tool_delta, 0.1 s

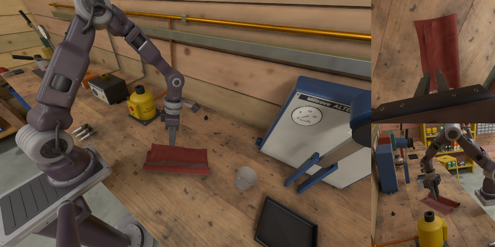R -55 453 374, -8 99 -15, -1 -15 -99, 19. Camera 531, 0 69 73, 100 0 0

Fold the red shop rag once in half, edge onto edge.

R476500499504504482503
